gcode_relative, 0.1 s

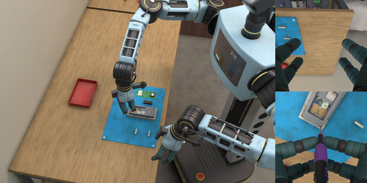R 522 -46 75, 1 1 -100, -4 100 1, 3, tips 19 -10 108, 19 9 108, -19 5 106, -19 -5 106. L 474 231 173, 31 -17 -94, 48 88 0, 65, tips 19 41 131, 19 -41 131, -19 -41 131, -19 41 131. Base. Camera 707 680 1135, -19 -59 -79, -95 31 0

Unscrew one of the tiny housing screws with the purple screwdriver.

T1 G91 G1 X-2.6 Y3.4 Z0.0 A0.2 B0.0 C12.5 S0.0
T2 G91 G1 X0.0 Y0.0 Z0.0 A0.0 B0.0 C0.0 S66.0
